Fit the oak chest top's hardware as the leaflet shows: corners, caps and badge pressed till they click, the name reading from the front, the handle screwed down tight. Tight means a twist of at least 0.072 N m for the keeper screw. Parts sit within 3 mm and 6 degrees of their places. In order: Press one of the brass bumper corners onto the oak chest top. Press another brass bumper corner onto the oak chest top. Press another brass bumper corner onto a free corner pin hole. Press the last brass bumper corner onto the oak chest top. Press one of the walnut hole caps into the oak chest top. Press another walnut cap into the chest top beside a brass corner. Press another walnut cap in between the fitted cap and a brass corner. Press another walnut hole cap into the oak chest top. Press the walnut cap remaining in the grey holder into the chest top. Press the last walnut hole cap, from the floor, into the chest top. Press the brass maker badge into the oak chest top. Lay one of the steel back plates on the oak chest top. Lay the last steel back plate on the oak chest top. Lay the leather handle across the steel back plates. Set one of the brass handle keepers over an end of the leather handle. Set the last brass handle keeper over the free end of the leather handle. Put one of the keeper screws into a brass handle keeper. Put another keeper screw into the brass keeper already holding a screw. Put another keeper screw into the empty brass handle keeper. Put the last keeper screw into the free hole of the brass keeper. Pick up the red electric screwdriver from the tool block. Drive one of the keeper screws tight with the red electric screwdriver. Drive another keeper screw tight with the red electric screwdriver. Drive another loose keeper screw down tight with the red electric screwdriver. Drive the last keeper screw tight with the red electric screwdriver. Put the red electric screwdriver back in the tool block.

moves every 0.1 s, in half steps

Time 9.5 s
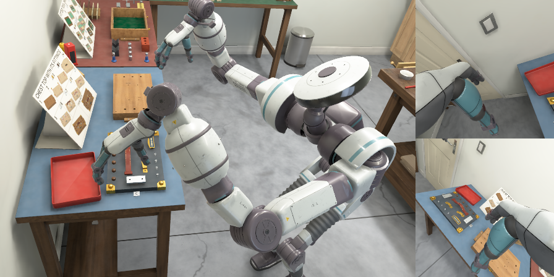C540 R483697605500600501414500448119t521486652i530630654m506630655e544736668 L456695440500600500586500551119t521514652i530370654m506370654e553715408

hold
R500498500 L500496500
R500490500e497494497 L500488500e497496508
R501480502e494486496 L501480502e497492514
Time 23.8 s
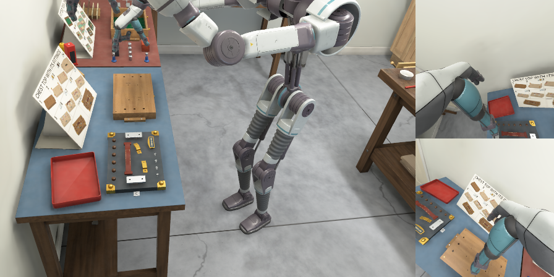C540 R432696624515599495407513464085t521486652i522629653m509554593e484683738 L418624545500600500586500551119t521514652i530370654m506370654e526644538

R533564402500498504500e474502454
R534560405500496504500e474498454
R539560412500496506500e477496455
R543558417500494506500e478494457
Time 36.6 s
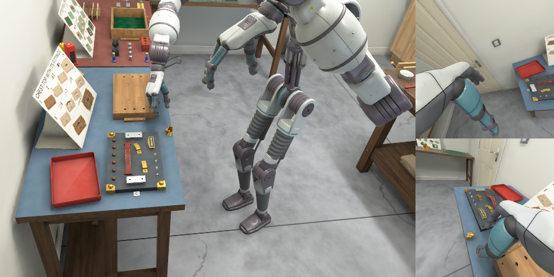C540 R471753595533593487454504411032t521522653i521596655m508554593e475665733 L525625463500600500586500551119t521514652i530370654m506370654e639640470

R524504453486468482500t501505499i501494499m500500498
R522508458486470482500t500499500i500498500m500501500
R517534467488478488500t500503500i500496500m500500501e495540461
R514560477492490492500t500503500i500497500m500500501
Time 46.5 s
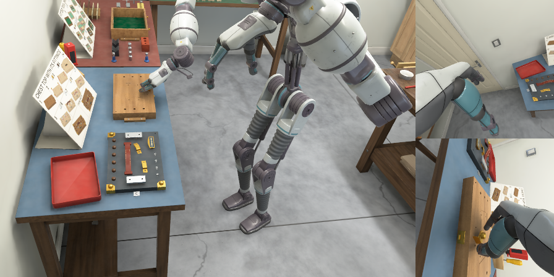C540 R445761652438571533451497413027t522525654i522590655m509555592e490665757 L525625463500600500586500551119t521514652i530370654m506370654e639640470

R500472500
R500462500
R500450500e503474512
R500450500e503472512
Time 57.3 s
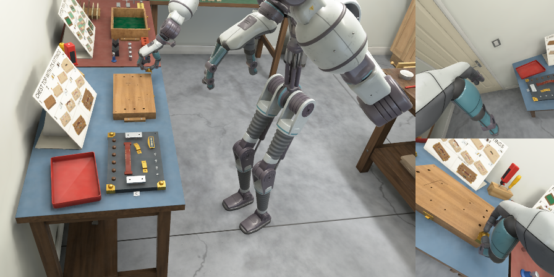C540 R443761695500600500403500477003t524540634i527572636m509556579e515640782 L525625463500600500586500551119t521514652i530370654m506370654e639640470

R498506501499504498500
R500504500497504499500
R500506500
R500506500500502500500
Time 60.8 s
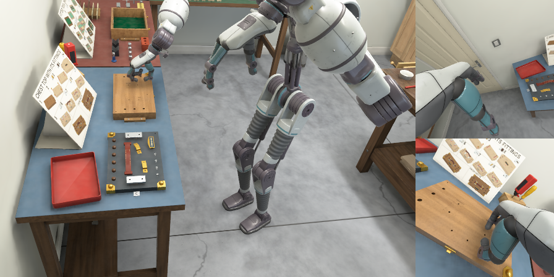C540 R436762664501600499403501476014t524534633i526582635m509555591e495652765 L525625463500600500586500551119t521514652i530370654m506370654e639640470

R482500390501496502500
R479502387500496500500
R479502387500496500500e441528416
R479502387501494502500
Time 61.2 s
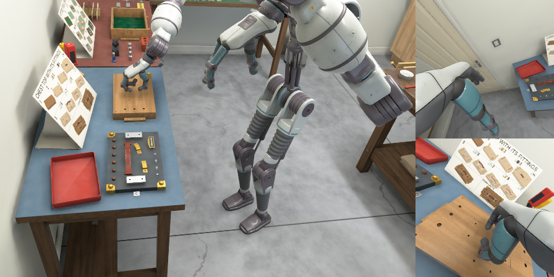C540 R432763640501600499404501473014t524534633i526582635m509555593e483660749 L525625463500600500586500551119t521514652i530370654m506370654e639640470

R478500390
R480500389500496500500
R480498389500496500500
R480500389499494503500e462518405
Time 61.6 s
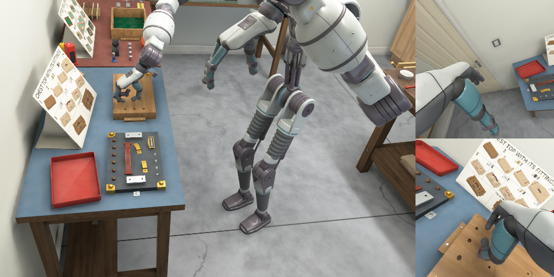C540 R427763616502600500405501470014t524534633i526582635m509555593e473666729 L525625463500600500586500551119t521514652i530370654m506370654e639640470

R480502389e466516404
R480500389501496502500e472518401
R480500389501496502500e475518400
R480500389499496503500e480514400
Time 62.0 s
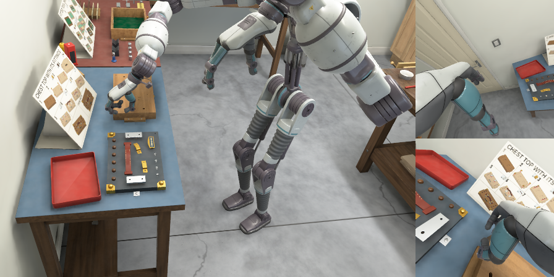C540 R422763593501600500406501467014t524534633i526582635m509555593e467669708 L525625463500600500586500551119t521514652i530370654m506370654e639640470

R483506397498496501500
R484508409500496500500
R488514436
R493516462
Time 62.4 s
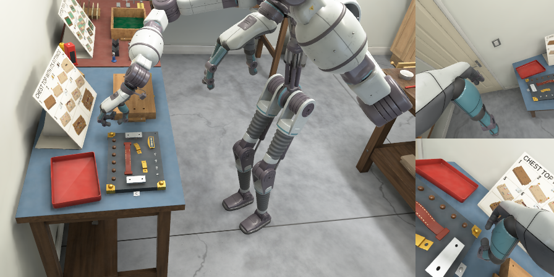C540 R419765573501600501406501465014t524534633i526582635m509555593e465672689 L525625463500600500586500551119t521514652i530370654m506370654e639640470

R496512486499500503500
R499504498
hold
hold
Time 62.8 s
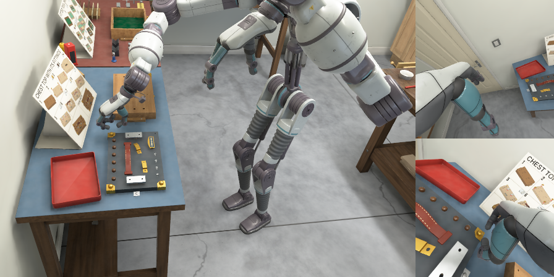C540 R419766572500600500406500465014t524534633i526582635m509555593e465673687 L525625463500600500586500551119t521514652i530370654m506370654e639640470

R494510492
R488516486498500501500
R489522485e500506480
R491520489
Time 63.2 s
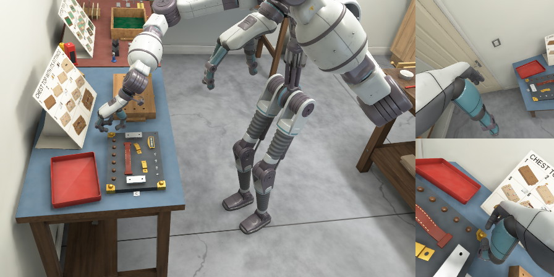C540 R417770570500600500406500465014t524534633i526582635m509555593e465675685 L525625463500600500586500551119t521514652i530370654m506370654e639640470

R495518493
R500516500
R502510499
hold
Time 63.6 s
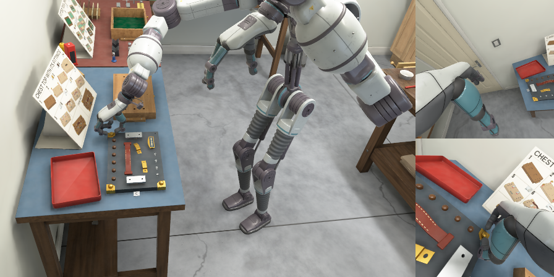C540 R416773569500600500406500465014t524534633i526582635m509555593e466676683 L525625463500600500586500551119t521514652i530370654m506370654e639640470

hold
Rt500501500i500498500
Rt500505500i501495500
hold
Ri501495500
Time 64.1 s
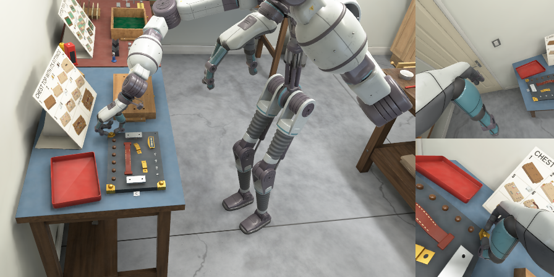C540 R416773569500600500406500465009t524537633i526578635m509555593e466676683 L525625463500600500586500551119t521514652i530370654m506370654e639640470

Ri500495500
Rt500501500i500495500
Rt500501500i500495500
Rt500503500i501495500
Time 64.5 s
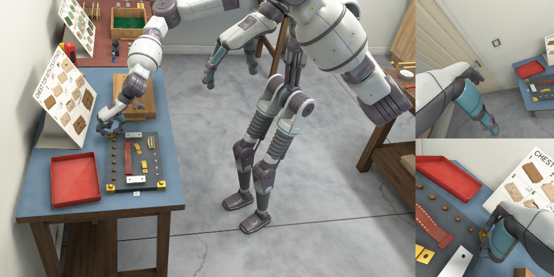C540 R416773569500600500406500465004t524539633i527573636m509555593e466676683 L525625463500600500586500551119t521514652i530370654m506370654e639640470

Rt500504500i500500499
Rt500501500i500501499
Rt501503499i501496498m500500499
Rt501503498i501494498m500500496
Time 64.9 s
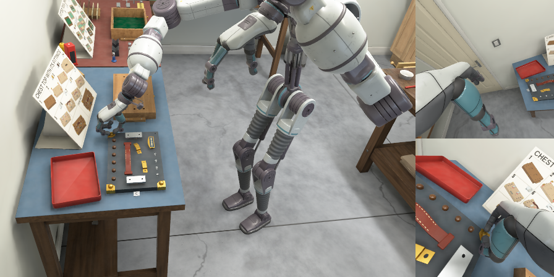C540 R417773569500600500406500465002t524541633i527573635m509555593e466676683 L525625463500600500586500551119t521514652i530370654m506370654e639640470

R498498501
R500490500t501504498i501493498m500500496
R500478500t500506497i501493497m500500496
R500468500m500500496
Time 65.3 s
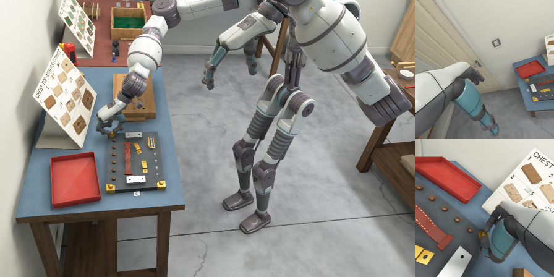C540 R416772569500600500406500465003t524540633i527572636m509555588e466676683 L525625463500600500586500551119t521514652i530370654m506370654e639640470

R501462502t500507497i501493496m500500496
R499452509
R498444520t502509496i502491496m500500497e491464530
R491458556e495466556
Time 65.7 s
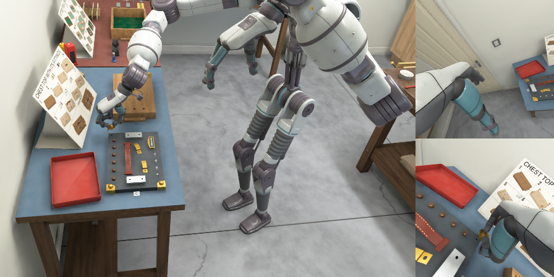C540 R416761571499600499406499465003t524540633i527572636m509555583e464671688 L525625463500600500586500551119t521514652i530370654m506370654e639640470

R486480590t502510495i502490495m500501497e502476584
R485500610e510484598
R484502611499498498500e514484596
R483500609t501511495i502490495m500500498e518482594
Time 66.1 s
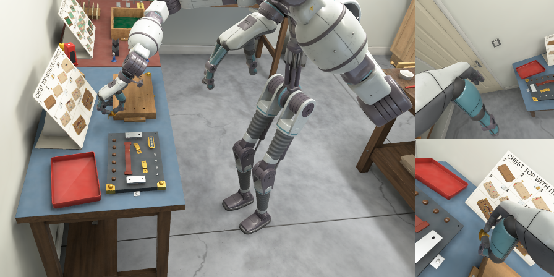C540 R413758591499600499407499464003t525540634i527571636m509556581e466666706 L525625463500600500586500551119t521514652i530370654m506370654e639640470

R485502610e521482591
R485504610e524482588
R482498607e527480584
R485500608e529480581
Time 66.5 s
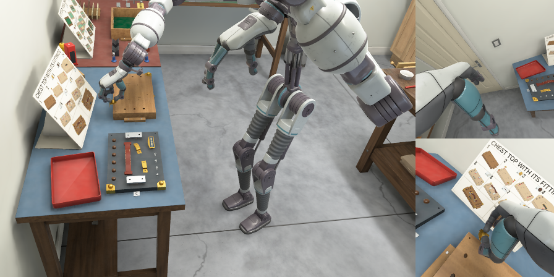C540 R410759614500600499407499464003t524540634i528571636m509556579e471662726 L525625463500600500586500551119t521514652i530370654m506370654e639640470

R485502610e532478577
R485500608e533478575
R485500608e536478571
R485504610e537480569
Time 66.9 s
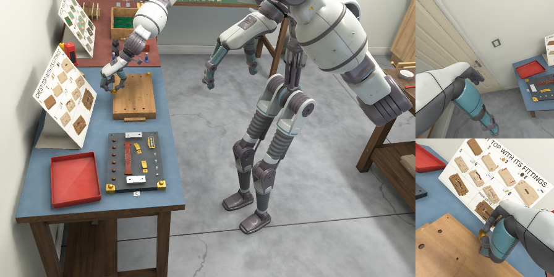C540 R407759635500600499407499464003t524540634i528571636m509556579e478658742 L525625463500600500586500551119t521514652i530370654m506370654e639640470

R483498609e538476564
R485502608
R483500609
R483500609
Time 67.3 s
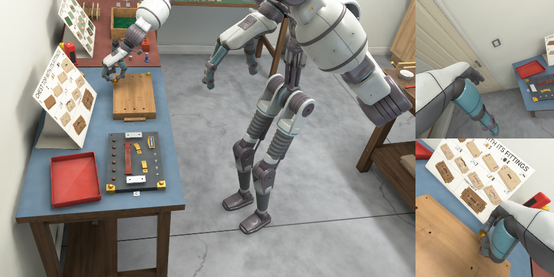C540 R404759661500600499407500464003t524540634i528571636m509556579e486653755 L525625463500600500586500551119t521514652i530370654m506370654e639640470

R485500608
R486502601
R488504590
R490508565
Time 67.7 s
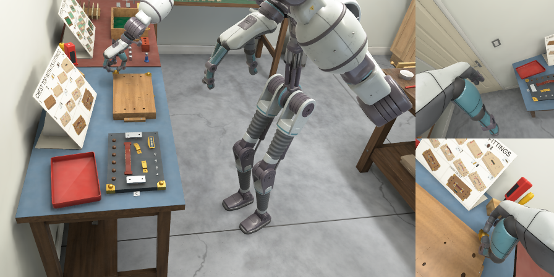C540 R401759682500600499407500464003t524540634i528571636m509556579e494650765 L525625463500600500586500551119t521514652i530370654m506370654e639640470

R495512539
R498510516
hold
hold
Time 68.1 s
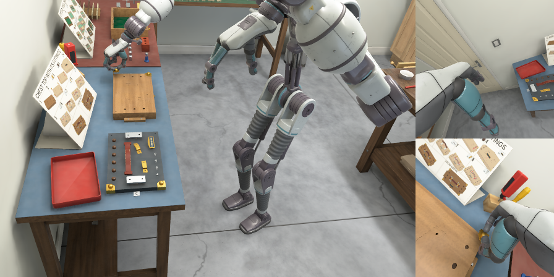C540 R400761688500600499407500464003t524540634i528571636m509556579e496650766 L525625463500600500586500551119t521514652i530370654m506370654e639640470

hold
hold
R498504501501502502500
R497508499
R497508499501502502500
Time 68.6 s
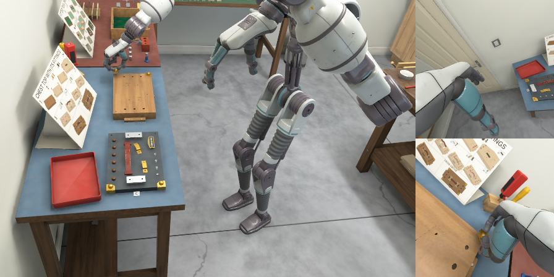C540 R400761688499600500406499465003t524540634i528571636m509556579e495650766 L525625463500600500586500551119t521514652i530370654m506370654e639640470

R497506499501504502500
R500508500
R500510500e496500495
R502510499e496496495
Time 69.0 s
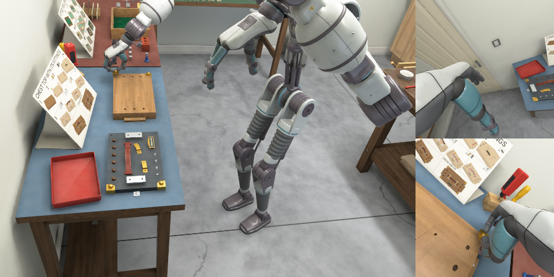C540 R400763688499600500406499466003t524540634i528571636m509556579e495651765 L525625463500600500586500551119t521514652i530370654m506370654e639640470

R501508497
R503512501
R501512502
hold
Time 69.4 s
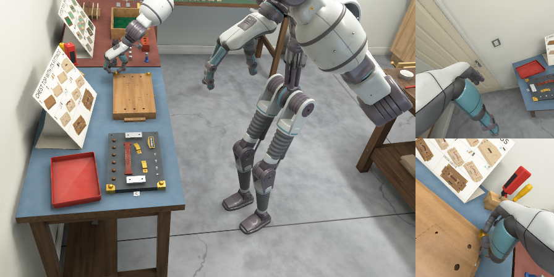C540 R400766687499600500406499466003t524540634i528571636m509556579e494651764 L525625463500600500586500551119t521514652i530370654m506370654e639640470

hold
hold
R500504500
R500510500
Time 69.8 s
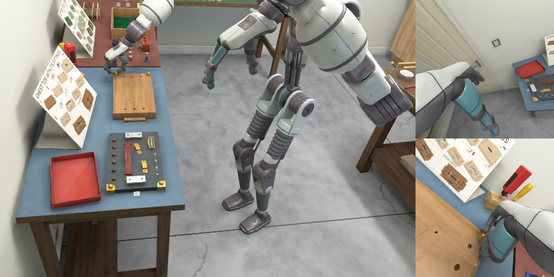C540 R400766687499600500406499466003t524540634i528571636m509556579e494651764 L525625463500600500586500551119t521514652i530370654m506370654e639640470

R500512500
R500510500
R500510500
R500512500
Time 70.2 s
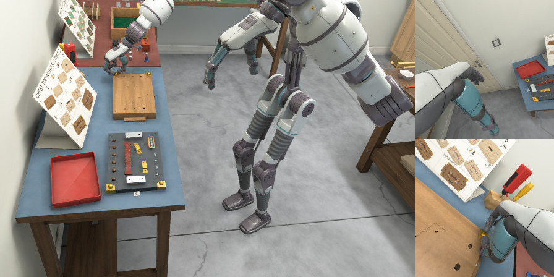C540 R400767688498600500406498466003t524540633i528571636m509556579e494652764 L526625463500600500586500551119t521514652i530370654m506370654e639640470

hold
Rt502509496i501492496
R500506500t501503499i500497499
R500502500t500500501i500501500
R500490500t500499500
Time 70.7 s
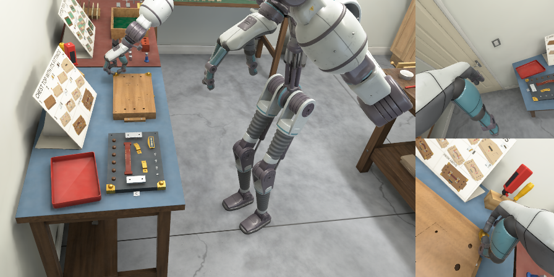C540 R400767688499600500406499466003t524540633i528572636m509556579e494652764 L525625463500600500586500551119t521514652i530370654m506370654e639640470

R501480497
R503472481t500498500i500502500m500499502
R506476463500498500500t500496500i499507500m500499507
R511488433t500493500i498509499m500500507
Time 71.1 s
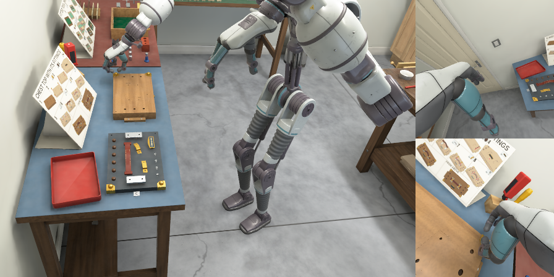C540 R401762682498600500406498466008t524537633i527576636m509554583e494651764 L526625463500600500586500551119t521514652i530370654m506370654e639640470

R515498407499498498500i498508499m500500508
R518502393499496498500t500497500m499500507e462516455
R519500390500496500500t500501500m499500506e459516450
R519500390e460520445
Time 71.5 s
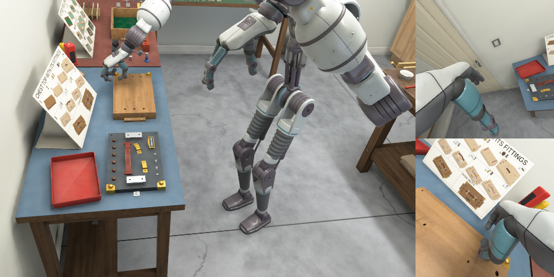C540 R404762663499600499407499464015t524533633i526582635m508554591e487654755 L525625463500600500586500551119t521514652i530370654m506370654e639640470

R518500388500496500500m500500502
R519500390
R519502390500496500500
R519502390e463520431
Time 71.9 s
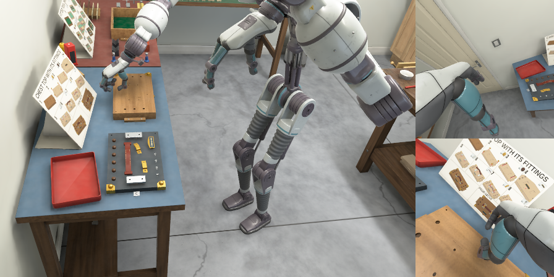C540 R408762639499600499408499462014t524534633i526582635m508554593e479659743 L525625463500600500586500551119t521514652i530370654m506370654e639640470

R518502388500496500500e463518427
R518500388e466520423
R521502389500496500500e469522422
R519500390e471522419
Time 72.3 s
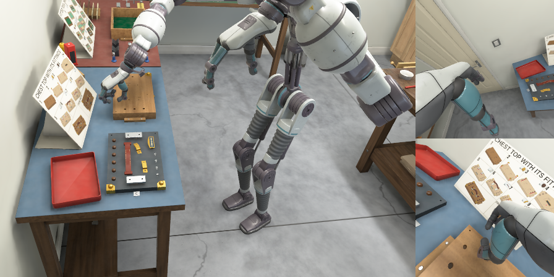C540 R412763613500600499409499459014t524534633i526582635m508554593e472663726 L525625463500600500586500551119t521514652i530370654m506370654e639640470

R517500391500498500500e473520416
R519502390500496500500e476520412
R518498388501496502500e480518411
R521502389501496502500e483518407
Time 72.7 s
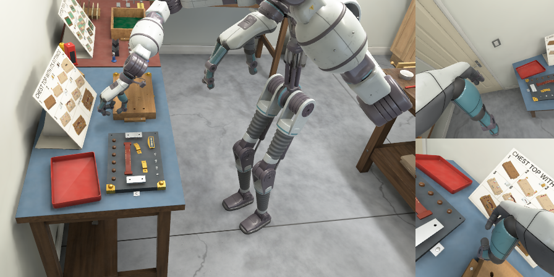C540 R416763589500600500410500457014t524534633i526582635m508554593e466667708 L525625463500600500586500551119t521514652i530370654m506370654e639640470

R519502390e487518408
R517498391500498500500e491516406
R519500390500496500500e495514405
R519502390500496500500e498514403
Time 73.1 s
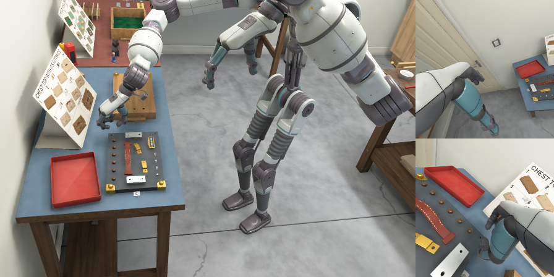C540 R419763569500600500411500455014t524534633i526582635m508554593e464671687 L525625463500600500586500551119t521514652i530370654m506370654e639640470

R519500390e502512402
R521500389500496500500e508512399 L500500500
R521500389e514510399
R519500390499496503500e518510397
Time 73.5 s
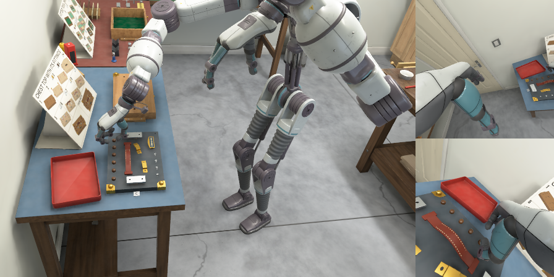C540 R424763542501600500412501453014t524534633i526582635m508554593e466673665 L525625463500600500586500551119t521514652i530370654m506370654e639640470

R520500392e522510398
R520502392498496501500e528510395
R519500390e535506392
R519500390499498503500e542506389
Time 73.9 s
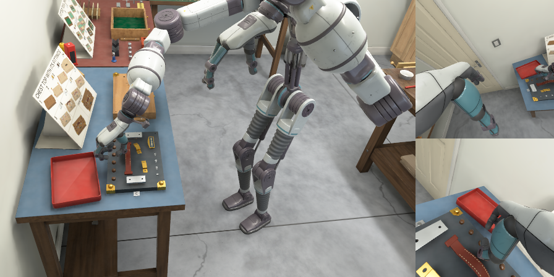C540 R428763519501600500413501451014t524534633i526582635m508554593e472675643 L525625463500600500586500551119t521514652i530370654m506370654e639640470

R520502392501496502500e551508388
R518506399e555508393
R516508409499498503500e559506402
R512514436
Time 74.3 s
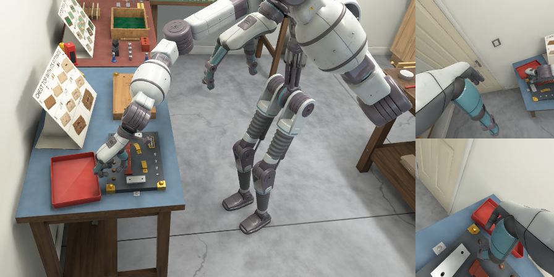C540 R432765498501600501414501449014t524534633i526582635m508554593e484676619 L525625463500600500586500551119t521514652i530370654m506370654e639640470

R506518463
R499512487
hold
hold
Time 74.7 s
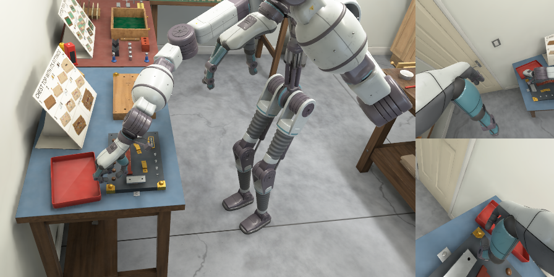C540 R432767495500600500414500449014t524534633i526582635m508554593e489677613 L525625463500600500586500551119t521514652i530370654m506370654e639640470

R500502500
R499504498
R495508489
R490514482
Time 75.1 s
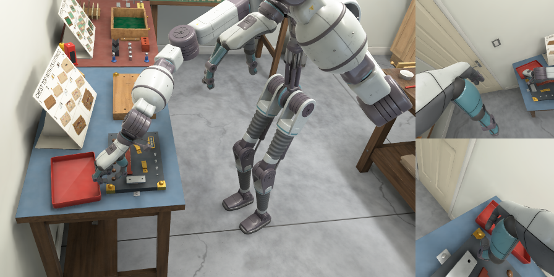C540 R431768494500600500414500449014t524534633i526582635m508554593e490678612 L525625463500600500586500551119t521514652i530370654m506370654e639640470

R490520482499498498500
R493520488
R496520495
R499516498
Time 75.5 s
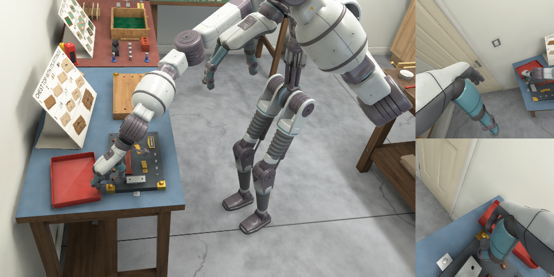C540 R430772492501600500415501448014t524534633i526582635m508554593e497680605 L525625463500600500586500551119t521514652i530370654m506370654e639640470

R498510501
hold
hold
Rt500501500i500499500
Rt500504500i500495500
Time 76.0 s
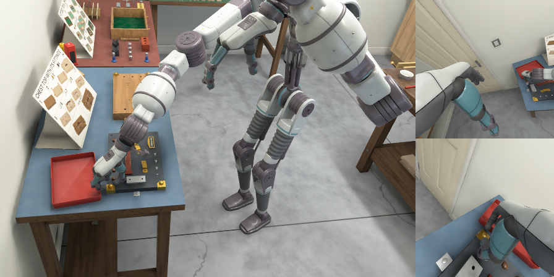C540 R430773492501600500415500448013t524535633i526582635m508554593e498680604 L525625463500600500586500551119t521514652i530370654m506370654e639640470

hold
Rt500504500i501495500
Ri501495500
Ri501495500
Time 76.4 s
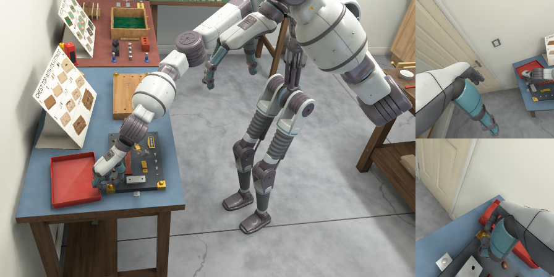C540 R430773492500600500415500448006t524539633i527576635m508554593e498680604 L525625463500600500586500551119t521514652i530370654m506370654e639640470

Rt500502500i500495500
Rt500503500i500495500
Rt500504500i500495500
Rt500500499i500499500
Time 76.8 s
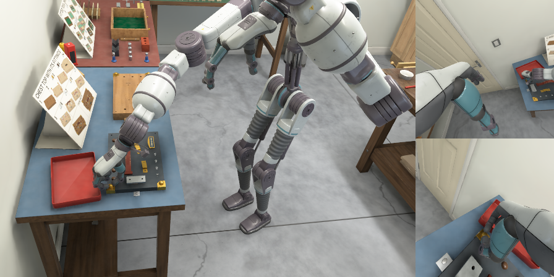C540 R430773491500600500415500448003t524540634i527572636m508554593e498680604 L525625463500600500586500551119t521514652i530370654m506370654e639640470

Rt500504498i501497498m500500498
Rt500504497i501496497m500500496
R500498500t500507497i501494497
R500488500m500500496
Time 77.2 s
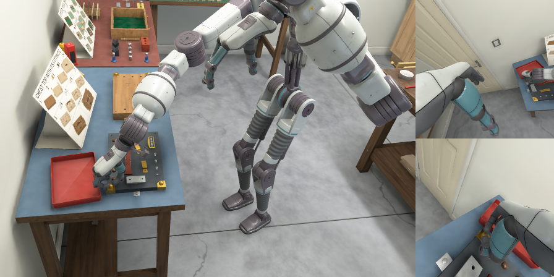C540 R430773492501600500415500448003t524540633i527572635m508554590e498680604 L525625463500600500586500551119t521514652i530370654m506370654e639640470

R500476500t501508497i501493497m500500496
R500466500m500500496
R500462504t501505498i501495498m500500496
R499452513500500500500m500500496e457474537
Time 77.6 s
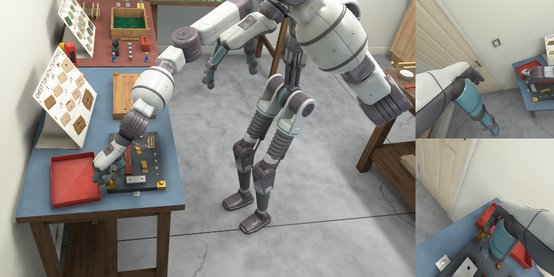C540 R430765492500600500415500448002t524540633i527572636m508555584e493678608 L525625463500600500586500551119t521514652i530370654m506370654e639640470

R495444530m500500496e440468560
R488460566t501506498i501494497m500500496e428476591
R485486599t501507497i501493496m500501497e427490615
R481500616t501508497i501492496e431498626
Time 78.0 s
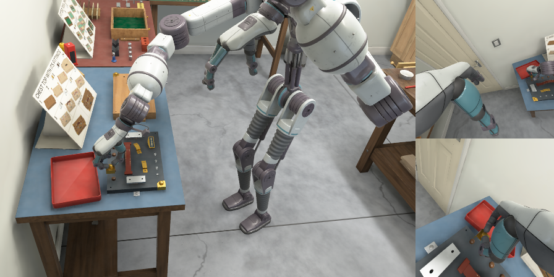C540 R428759507499600500414499448003t524540634i527572636m508555580e479673626 L525625463500600500586500551119t521514652i530370654m506370654e639640470

R482500618t501509496e443496623
R484504617t501510496i502491495e452496620
R483502615t501511495i502490494m500500499e462494618
R483502615e470494615
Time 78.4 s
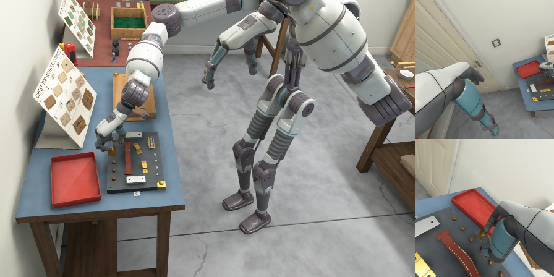C540 R424759532499600499414499448003t524540634i527572636m508556579e468672652 L525625463500600500586500551119t521514652i530370654m506370654e639640470

R483502615e475490612
R484502617e481490610
R484504617e487490609
R481502616e493488607
